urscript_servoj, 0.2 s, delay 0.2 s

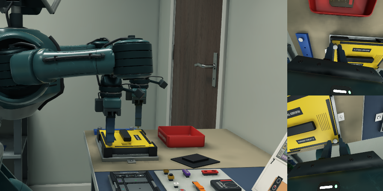R joints 99 35 -99 132 -87 83 -84, 300 -93 69, 0 0 -100, 0 -100 0, 23. L joints 95 34 -96 108 93 -86 64, 420 108 70, 0 1 -100, -17 -99 -1, 14. Torso joints 283. Base. Camera 160 -1318 371, 19 97 -14, 98 -19 3
servoj([1.7229, 0.6094, -1.7250, 2.3011, -1.5184, 1.4424, -1.4650]) # right
rq_move(201) # right
servoj([1.6584, 0.6007, -1.6741, 1.8921, 1.6192, -1.5035, 1.1200]) # left
rq_move(222) # left
set_torso([0.283])
set_base([0.000, 0.000, 0.0000])

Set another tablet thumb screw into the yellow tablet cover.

servoj([1.7050, 0.6070, -1.7405, 2.2988, -1.5467, 1.4324, -1.4627]) # right
servoj([1.6411, 0.5975, -1.6838, 1.8912, 1.5987, -1.4887, 1.1226]) # left
rq_move(235) # left
